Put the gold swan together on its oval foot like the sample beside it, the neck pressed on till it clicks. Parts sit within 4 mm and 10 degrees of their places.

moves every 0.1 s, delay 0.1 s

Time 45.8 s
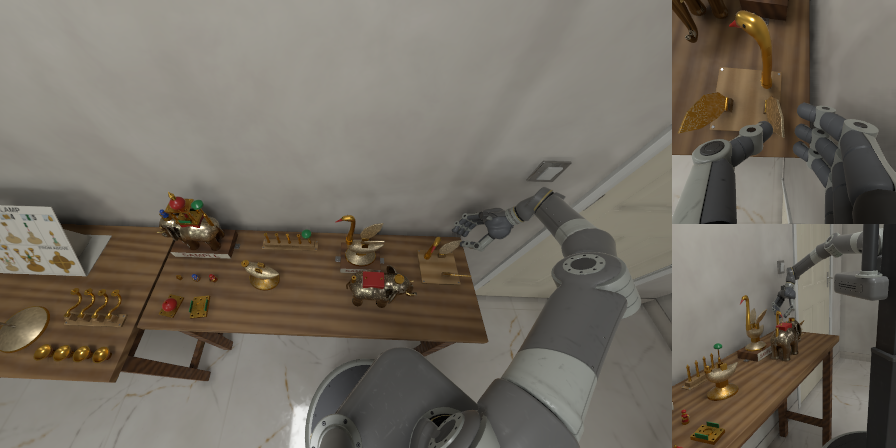C556 R626714383447585508505494600029t500472676i530526678m500525678r470525678e622615298 E543556

hold
hold
hold
R497502500499500500500
R495506499498499500500
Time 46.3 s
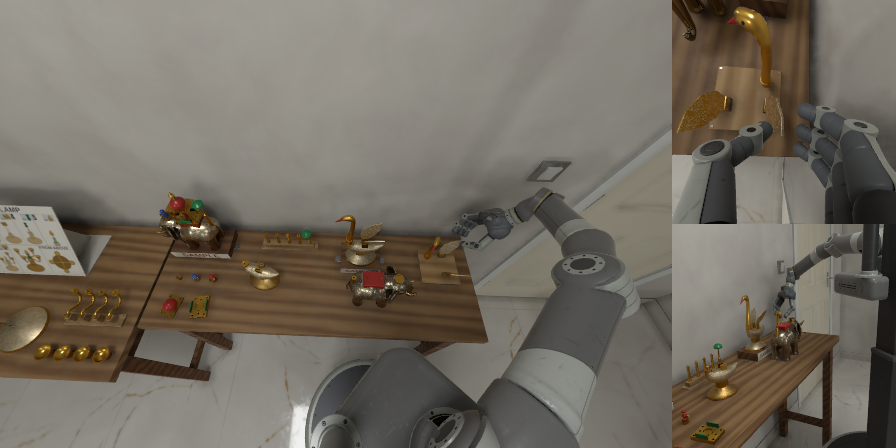C556 R626714383448585508505494600029t500472676i530526678m500525678r470525678e622615298 E543556

R491512497497499500500
R488515496496500500500t500504500i500495500m500496500r500495500
R486518495494500500500t500505500m500495500
R486519494494499500500i500494500r500495500
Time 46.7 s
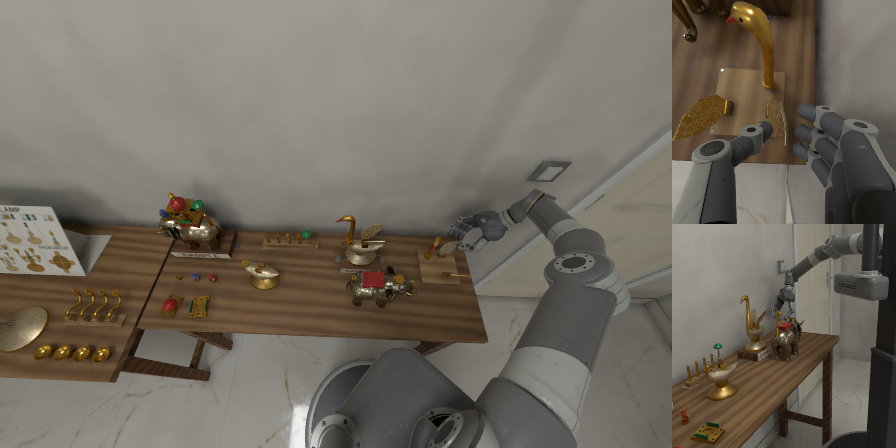C556 R623718382447585504504498600028t500473676i530525678m500525678r470525678e620617300 E543556

R488518496495499500500t500505500i500494500m500495500r500494500
R491514496495500500500t500505500i500494500m500495500r500495500
R493509497i500494500m500495500r500495500
R496506499498500500500t500505500i500494500m500495500r500494500
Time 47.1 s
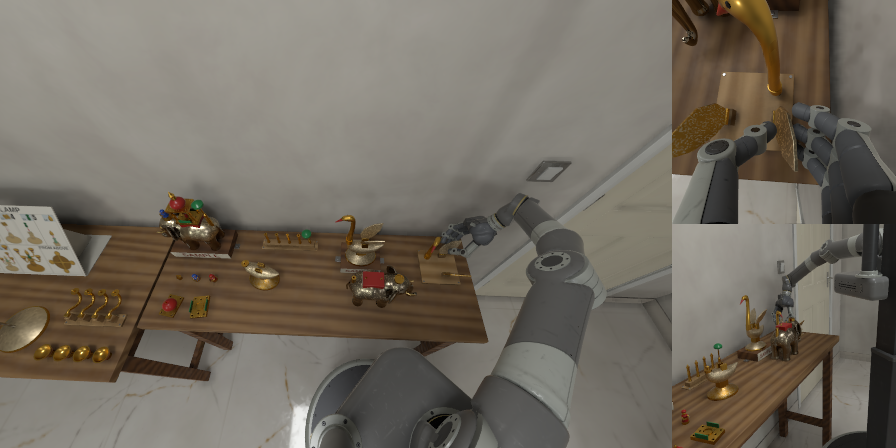C556 R617726380447585496503507600017t500479676i530518678m500519678r470518678e616623303 E543556

R498503499t500505500i500494500m500495500r500494500
Ri500494500m500495500r500494500
Rt500505500i500494500m500495500r500494500
Rt500499500m500495500r500495500
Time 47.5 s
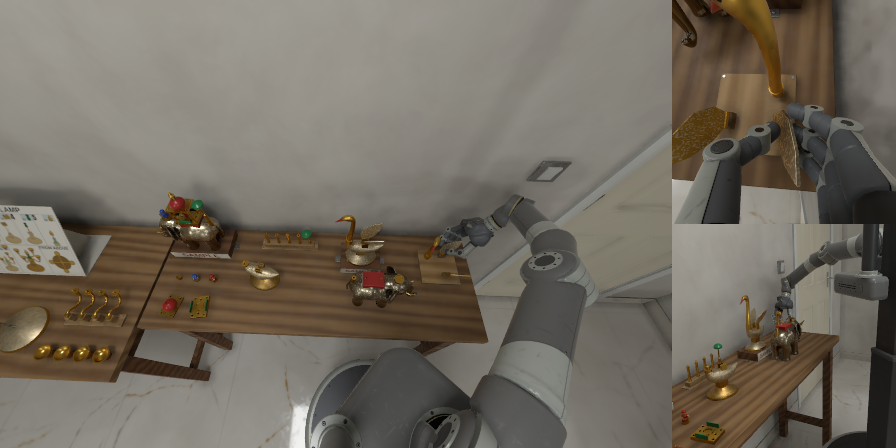C556 R616728380447585494503509600006t500484676i530511679m500513678r470511678e615625304 E543556

Rt500501500i500498500m500499500r500499500
Rt500507497i500496498m500497498r500497498
Rt500515494i500494497m500494497r500494497
Rt500520491i500491496m500491496r500491496
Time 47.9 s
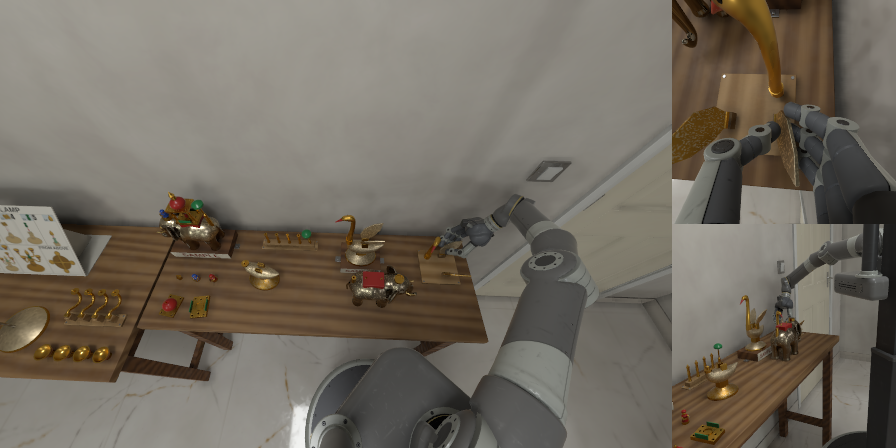C556 R616728380447585494503509600003t500484676i530508679m500511678r470507678e615624304 E543556

Rt500517492m500490496
Rt500515493i500495498m500489496r500493497
Rt500516493r500492497
Rt500516492m500488495r500492496
Rt500517492
R501498501
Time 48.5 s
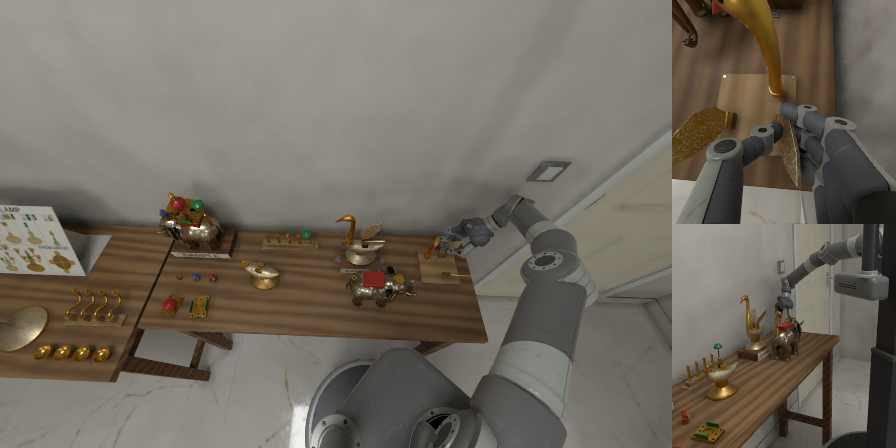C556 R616728380447585494503509600000t500487675i530504677m500511678r470506677e615625304 E543556

R501495500
R501491500
R501487499
R500482493i500497499m500486494
